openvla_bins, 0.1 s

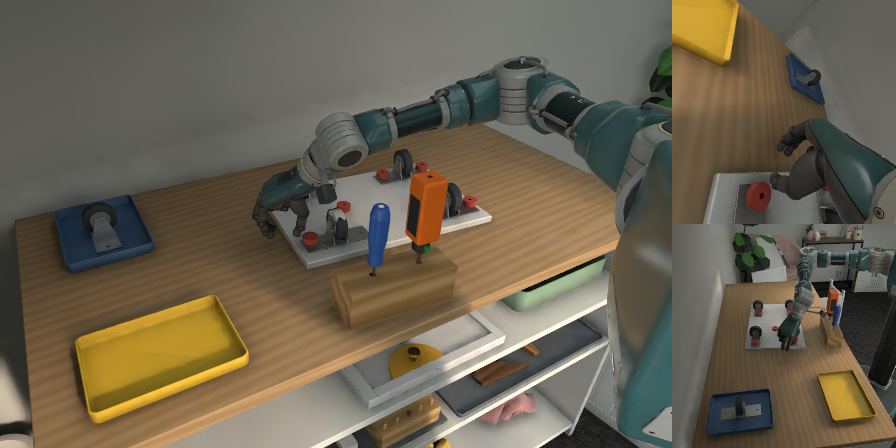R -97 11 941, -1 71 70, -100 -4 3, 33, tips 15 23 125, 24 70 126, 7 71 125, -10 40 66, -21 39 59. Base. Camera 557, 3 -84 -54

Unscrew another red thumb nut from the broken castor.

128 125 126 128 128 128 86 128 128 128 128 128 128 128 128 128 128 128 128 128 128 128 128 128 128
